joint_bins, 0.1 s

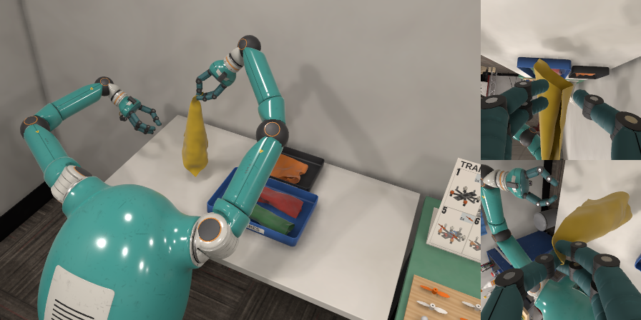R joints 149 43 -75 52 143 -97 131, 520 42 354, -24 59 -77, 20 -75 -64, 0, tips 0 -4 145, 12 2 147, -12 -1 146. L joints 79 89 -37 87 -30 77 16, 533 248 151, 0 -88 -47, 100 0 1, 28, tips 0 23 146, 12 -22 147, -12 -22 147. Torso joints 318. Base. Camera -632 -590 1163, 71 29 -64, 42 -91 5

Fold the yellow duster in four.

128 128 128 128 128 128 128 0 128 128 128 128 128 128 128 128 128 128 128 128 128 128 128 128 56 128 128 128 128 128 128 128 128 128 128 128 128 128
